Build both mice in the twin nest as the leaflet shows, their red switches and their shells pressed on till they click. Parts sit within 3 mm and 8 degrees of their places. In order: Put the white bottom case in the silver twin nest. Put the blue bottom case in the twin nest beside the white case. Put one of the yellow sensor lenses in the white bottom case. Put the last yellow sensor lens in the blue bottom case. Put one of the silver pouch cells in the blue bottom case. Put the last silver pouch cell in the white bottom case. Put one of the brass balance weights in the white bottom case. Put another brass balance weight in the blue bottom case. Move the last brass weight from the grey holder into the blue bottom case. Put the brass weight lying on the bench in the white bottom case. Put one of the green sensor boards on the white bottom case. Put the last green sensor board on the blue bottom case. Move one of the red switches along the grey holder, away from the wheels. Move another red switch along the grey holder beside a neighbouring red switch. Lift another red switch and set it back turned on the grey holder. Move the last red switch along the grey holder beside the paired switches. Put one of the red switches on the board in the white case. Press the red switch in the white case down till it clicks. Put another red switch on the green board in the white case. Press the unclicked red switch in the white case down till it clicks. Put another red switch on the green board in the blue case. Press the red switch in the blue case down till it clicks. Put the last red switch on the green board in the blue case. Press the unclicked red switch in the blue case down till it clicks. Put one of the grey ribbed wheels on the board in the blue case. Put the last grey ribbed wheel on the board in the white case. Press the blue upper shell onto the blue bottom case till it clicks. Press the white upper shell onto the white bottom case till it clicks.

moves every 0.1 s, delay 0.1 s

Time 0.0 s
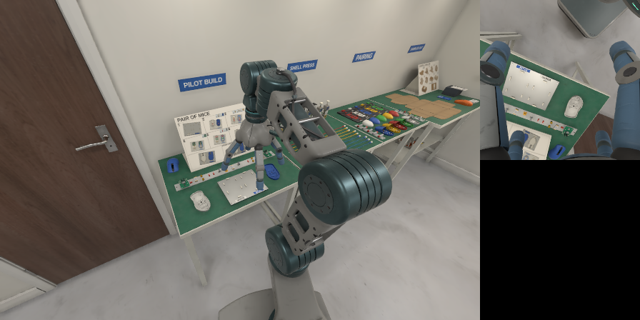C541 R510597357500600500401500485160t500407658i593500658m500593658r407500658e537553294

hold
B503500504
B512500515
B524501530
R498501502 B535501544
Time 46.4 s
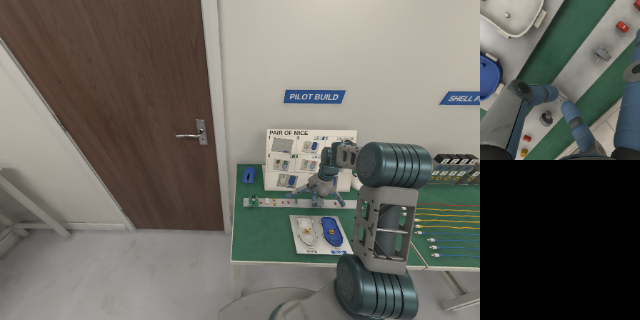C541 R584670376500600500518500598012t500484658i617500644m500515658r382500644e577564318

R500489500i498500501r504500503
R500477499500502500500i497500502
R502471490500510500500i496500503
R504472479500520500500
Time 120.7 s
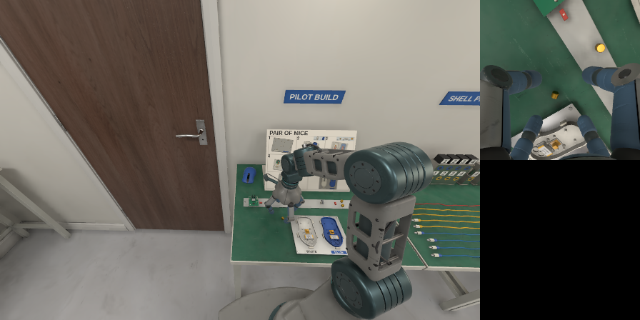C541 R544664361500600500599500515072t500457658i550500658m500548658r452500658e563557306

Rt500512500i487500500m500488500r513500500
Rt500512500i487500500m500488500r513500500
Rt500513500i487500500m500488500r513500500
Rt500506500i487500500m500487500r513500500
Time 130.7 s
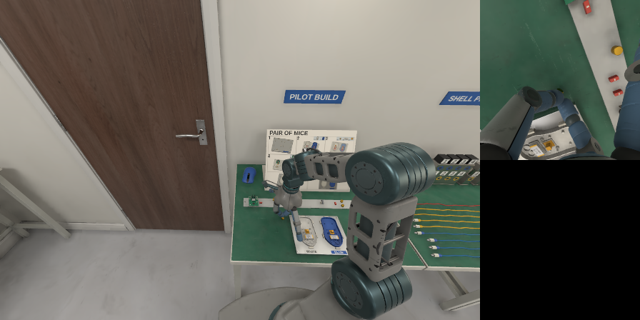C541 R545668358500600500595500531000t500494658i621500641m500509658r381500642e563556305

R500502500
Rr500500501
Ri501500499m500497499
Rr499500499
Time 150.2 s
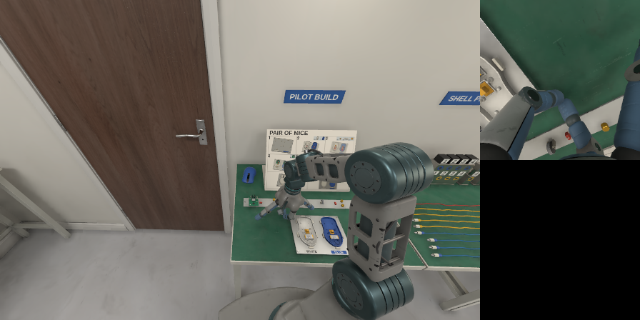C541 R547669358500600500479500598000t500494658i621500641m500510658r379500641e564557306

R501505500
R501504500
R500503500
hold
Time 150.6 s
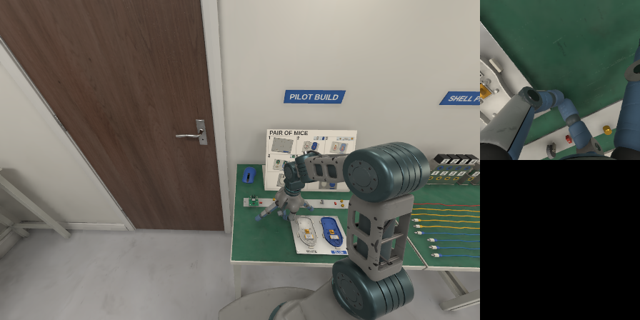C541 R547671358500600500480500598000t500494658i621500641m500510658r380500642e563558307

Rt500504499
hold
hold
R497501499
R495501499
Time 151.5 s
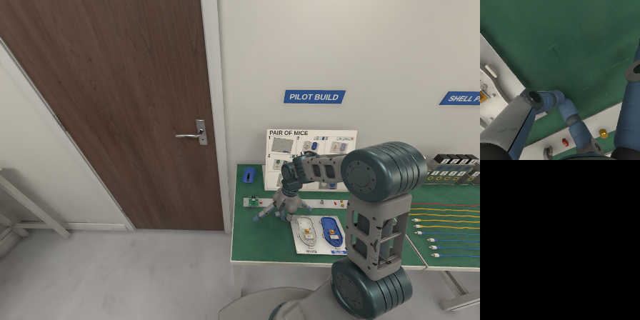C541 R545671357500600500480500598000t500495658i621500641m500511659r380500642e562557307

R498492500t500499499i501500499m500500498r499500499
R500489500t500491500i502500498m500505499r497500497
R501487500t500486499i503500497m500508499r496500496
R502486500t500487500i502500498m500508500
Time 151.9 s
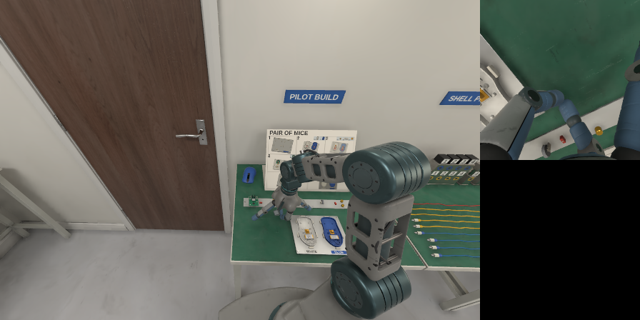C541 R544668357500600500480500598000t500493658i622500640m500512658r379500641e562557305

R501491500
hold
hold
hold
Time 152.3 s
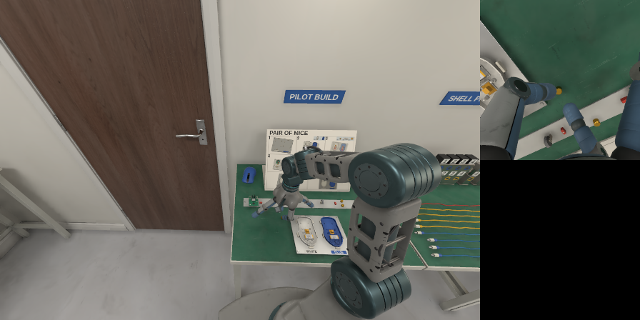C541 R544664357500600500480500598020t500480658i624500638m500519658r376500638e563556303

Rm500501500
Rt500490504i496500504m500511504r504500504
Rt500466507i487500510m500535507r513500510
Rt500443503i477500516m500558503r523500516
Rt500441495i474500515m500561496r526500515
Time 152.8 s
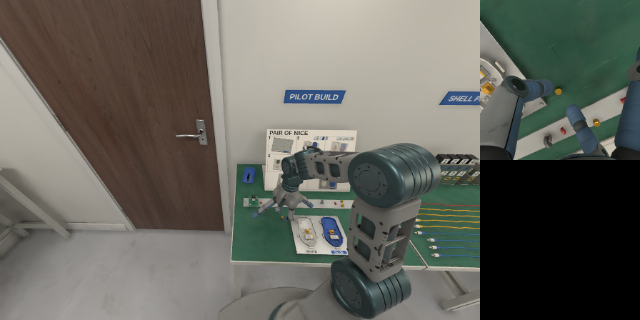C541 R544664357500600500480500598045t500467662i620500642m500531662r380500642e563556303

Rt500460493i481500510m500544493r519500510
hold
Rr504500502
hold
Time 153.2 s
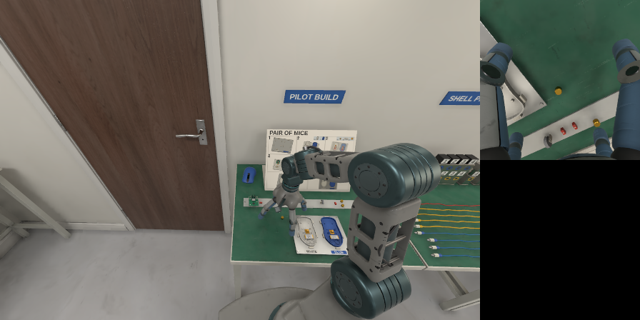C541 R544664357500600500480500598160t500408658i595500657m500591659r405500656e563556303

Rt500506500i493500501m500495500r508500501
Rt500512500i487500501m500488500r513500501
Ri488500500r512500500
Rt500510499i489500499m500490499r511500499
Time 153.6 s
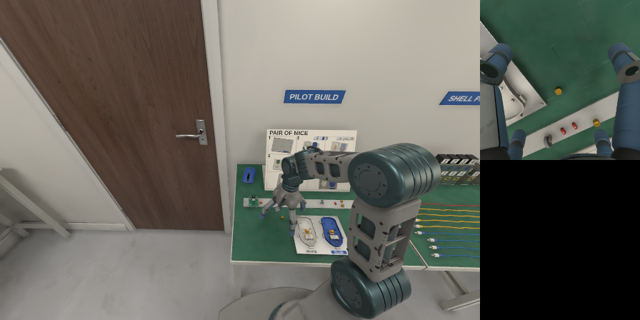C541 R544664357500600500480500598155t500413658i588500658m500588658r413500658e563556303

Rt500510499i490500499m500490499r510500499
Rt500511500i489500500m500489500r511500500
Rt500512500i488500500m500488500r512500500
Rt500512500i488500500m500488500r512500500
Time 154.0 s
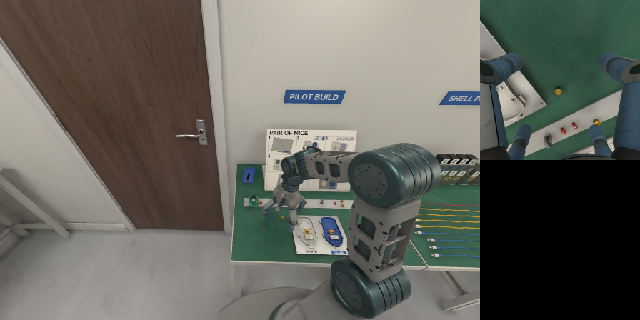C541 R544664357500600500480500598129t500427657i574500657m500574657r426500657e563556303

Rt500512500i488500500m500489500r512500500
Rt500512500i488500500m500488500r512500500
Rt500512500i488500500m500488500r512500500
Rt500512500i488500500m500488500r512500500
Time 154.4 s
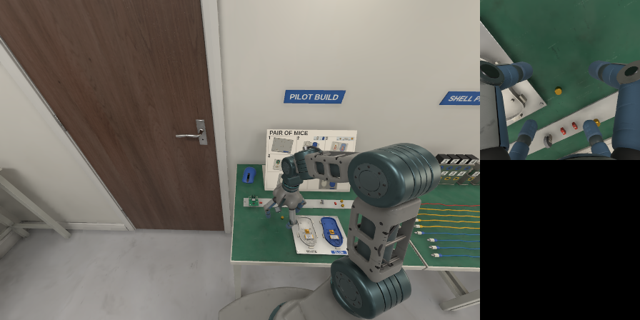C541 R544664357500600500480500598100t500442658i560500658m500561658r440500658e563556303

Rt500512500i488500500m500488500r512500500
Rt500512500i488500500m500488500r512500500
Rt500512500i488500500m500488500r512500500
Rt500512500i488500500m500487500r512500500
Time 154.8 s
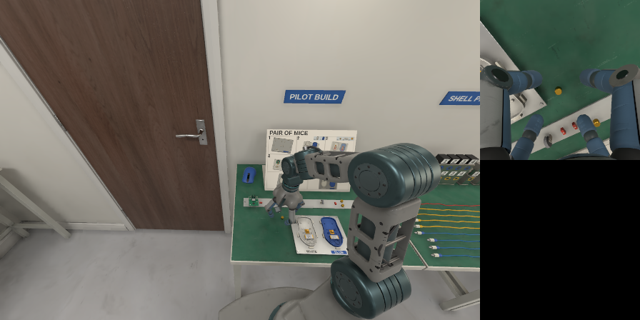C541 R544664357500600500480500598070t500457658i546500658m500547658r454500658e563556303

Rt500512500i488500500m500487500r512500500
Rt500512500i488500500m500487500r512500500
Rt500511500i487500500m500487500r513500500
Rt500506500i488500500m500488500r512500500
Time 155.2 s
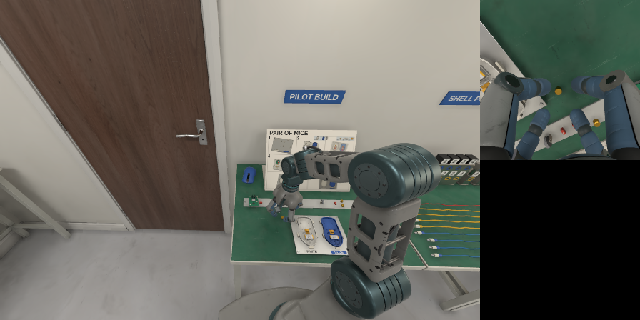C541 R544664357500600500480500598040t500472658i532500658m500532658r468500658e563556303

Rt500504500i494500500m500494500r506500500
Rt500502499i498500499m500498499r502500499
Rt500505498i494500497m500494497r506500497
Rt500501500i498500500m500498500r502500500
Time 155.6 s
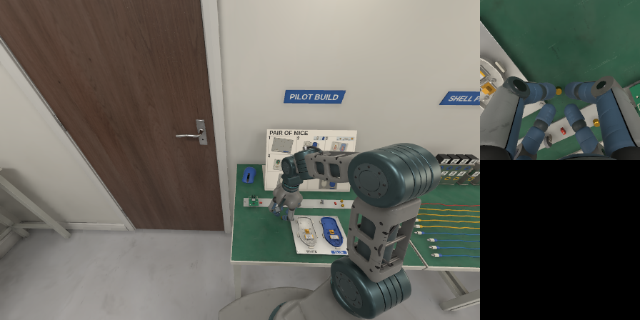C541 R544664357500600500480500598023t500480658i522500658m500522658r478500658e563556303

Rt500499501
Rt500498501
hold
R500500500500501500500
R501499500500510500500
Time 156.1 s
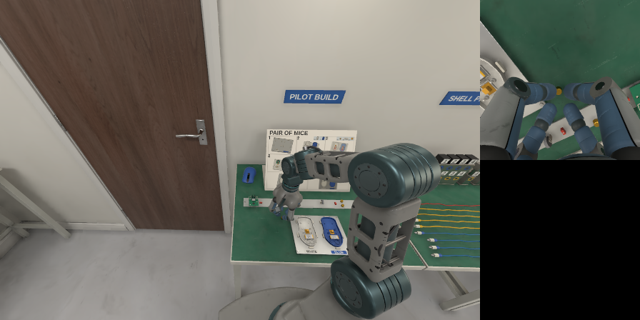C541 R544664357500600500480500598021t500480658i520500658m500520658r480500658e563556303

R501498500500522500500
R501498500500534500500
R502499501500543500500e502502499
R502500501500546500500
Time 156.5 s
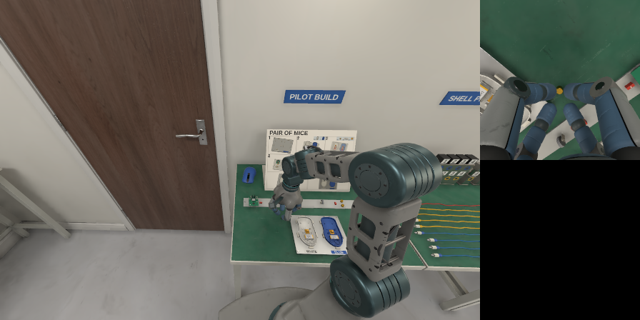C541 R544664357500600500509500600021t500480658i520500658m500520658r480500658e563555303

R502501500500544500500
R501502500500534500500
R501502500500523500500
R501500500500512500500
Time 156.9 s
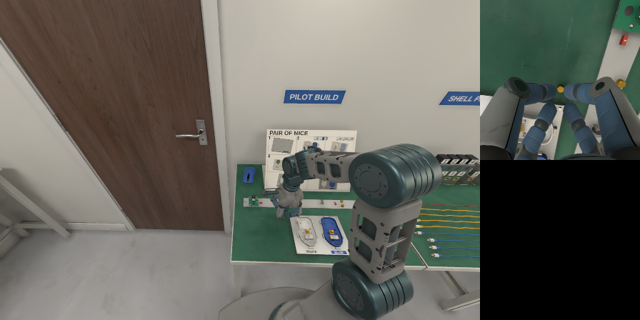C541 R545665357500600500565500576021t500480658i520500658m500520658r480500658e564556303

hold
hold
hold
R500507501
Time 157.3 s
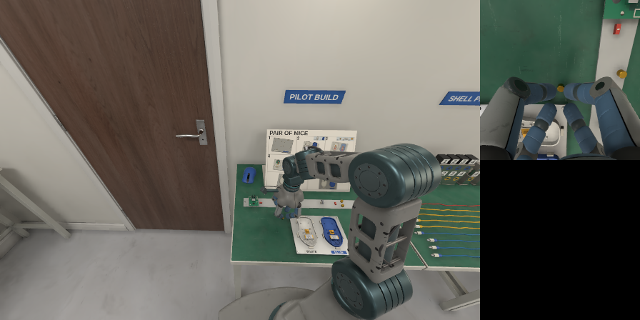C541 R545665358500600500573500569021t500480658i520500658m500520658r480500658e564556303

R500515501
R500517501
R500515500
R500512500
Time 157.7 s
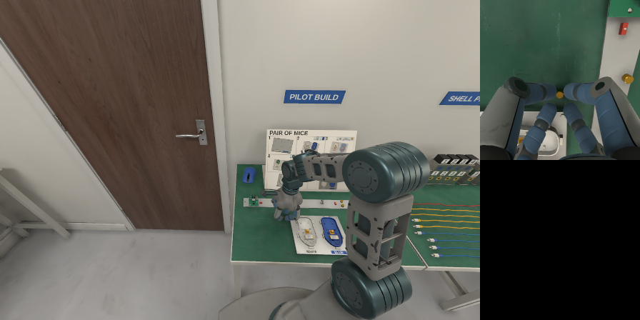C541 R545670358500600500573500569021t500480658i520500658m500520658r480500658e563557306

R500509500
hold
hold
Rt500505500i495500500m500495500r505500500
hold
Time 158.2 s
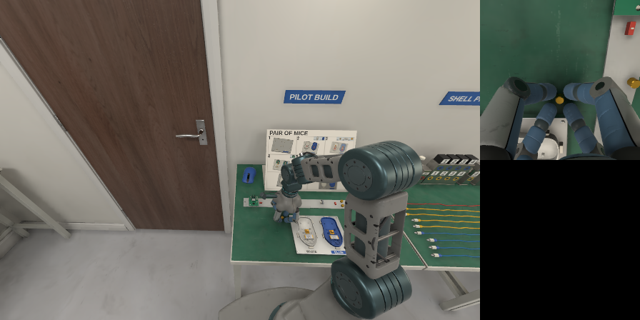C541 R545673358500600500573500569021t500480657i520500658m500520658r480500658e562558309

Rt500505500i495500500m500494500r505500500
R499502499t500505500i495500500m500493499r506500500
Rt500505500i495500500m500493499r505500500
Rt500505500i494500500m500492499r506500500
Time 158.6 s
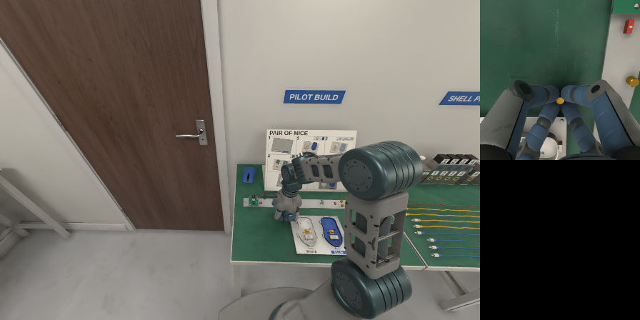C541 R546673358501600501573499569012t500486658i515500658m500517659r486500658e562558308

Rt500502499i498500499m500497499r502500499
Rt500502498i496500497m500496497r504500497
Ri496500497r504500497
hold
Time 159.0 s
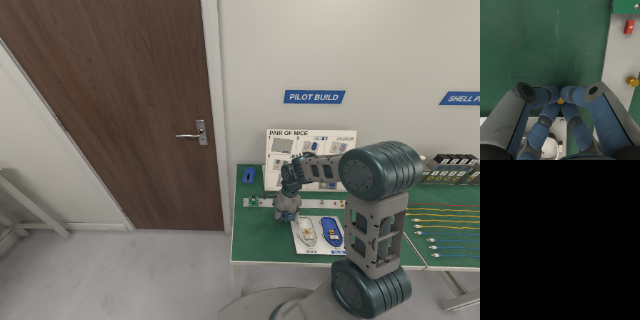C541 R545673358501600501573499569009t500487658i514500658m500515658r487500658e562558308

hold
R500490497
R503479493
R511476483
R519481472
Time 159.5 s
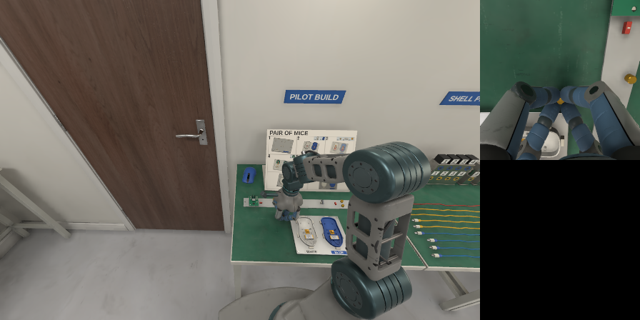C541 R546669357500600500573500569008t500487658i514500658m500515658r487500658e563556305

R526489462
R529496457
R528500460
R524503466
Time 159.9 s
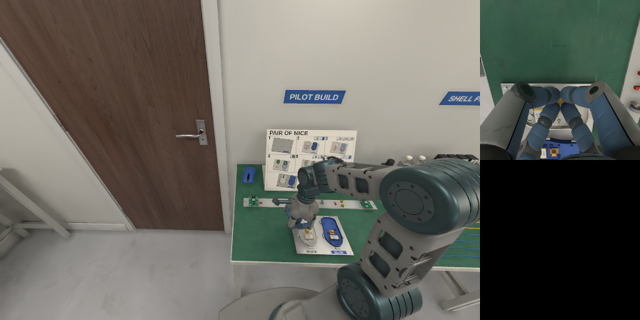C541 R556663342500600501573499569008t500487658i514500658m500515658r487500658e570553287

R517507475
R511508484e505502488
R505505493e502503496
R502502497e500501499
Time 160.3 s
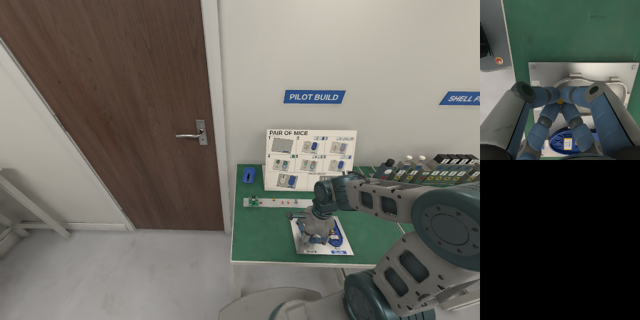C541 R564666330500600500572500569008t500487658i514500658m500515658r487500658e574552277

Re500500501
Rm500497499
hold
hold
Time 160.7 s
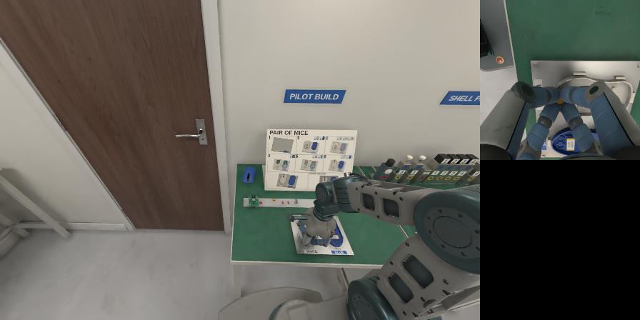C541 R564666330500600500572500569008t500487658i514500658m500515658r487500658e574552277

hold
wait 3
R500501500
hold
R500501500
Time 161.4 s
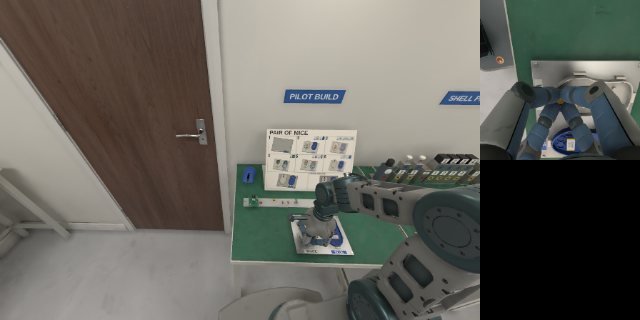C541 R564666330500600500572500569008t500487658i514500658m500515658r487500658e574552278

R500501500
R500502500
hold
R500501500
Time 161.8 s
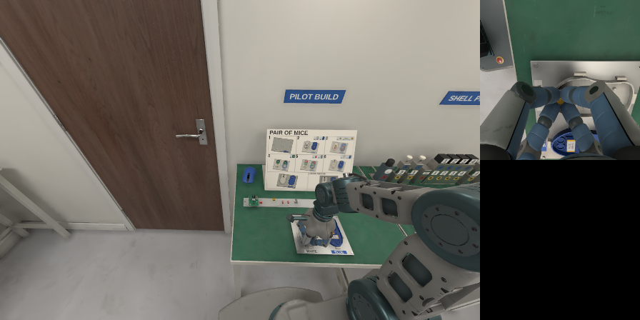C541 R564667330500600500572500569008t500487658i514500658m500515658r487500658e574552278

hold
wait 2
Rt500501499i498500499m500499499r502500499
Rt500501500i501500500m500501500r501500500
Rt500498500i502500500m500502500r498500500
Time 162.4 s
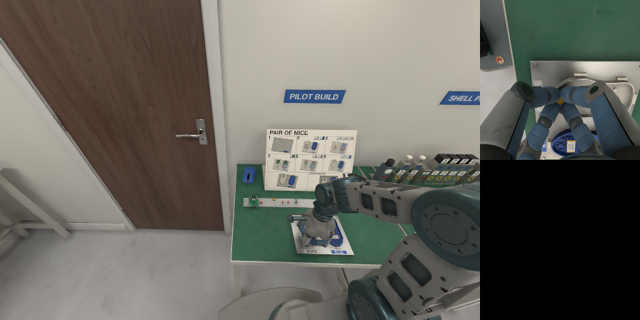C541 R564667330500600500572500569009t500487657i514500658m500515658r487500658e574552278

Rt500495500i504500500m500504500r496500500
Rt500490500i509500500m500508500r490500500
hold
Rm500504500
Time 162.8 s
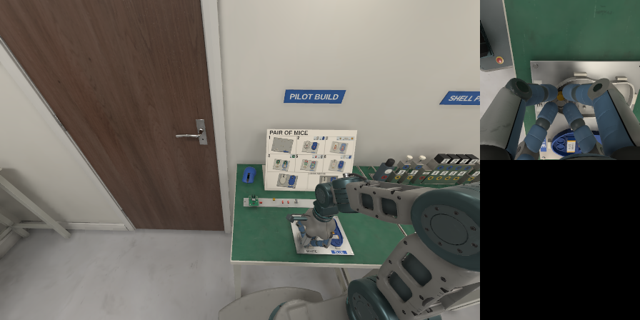C541 R564667330500600500572500569021t500480657i520500658m500520658r481500658e574552278

Ri502500500
hold
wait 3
R498491504
R495482510t500501500i498500499m500498499r502500499
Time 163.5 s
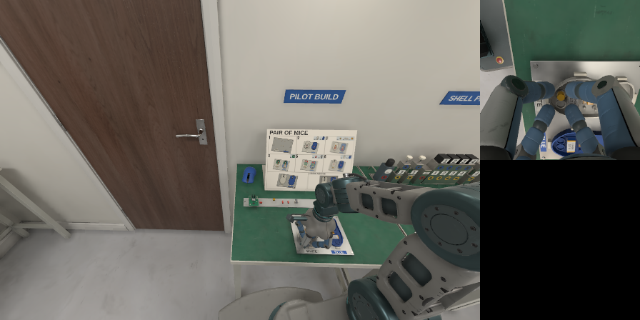C541 R564667330500600500572500569027t500477658i523500658m500523658r477500658e574552278

R489483523t500502500i497500499m500496499r504500499
R483490535t500501500i499500500m500499500r501500500
R479495543t500502499i497500499m500497499r503500499
R477498546t500501500i501500500m500501500r501500500
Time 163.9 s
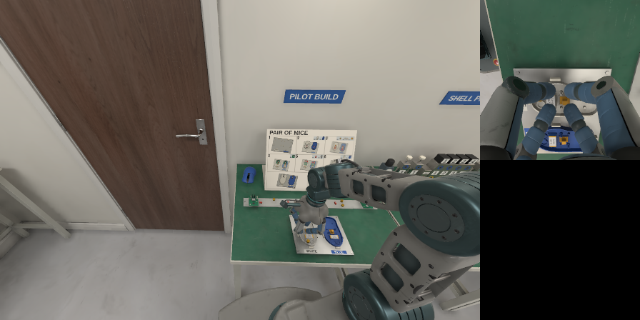C541 R559660341500600500573500569023t500479658i521500657m500521657r479500657e572553282

R477500547t500502499i498500499m500498499r502500499e487512541
R477501548t500501500e486514541
R477500547e484512541
R477501548
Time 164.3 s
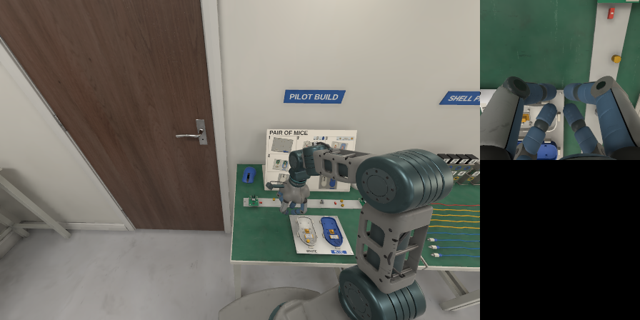C541 R549660362500600499573500569020t500480657i520500657m500519657r481500657e566557301

R480502541
R484503533
R488506524
R492508516
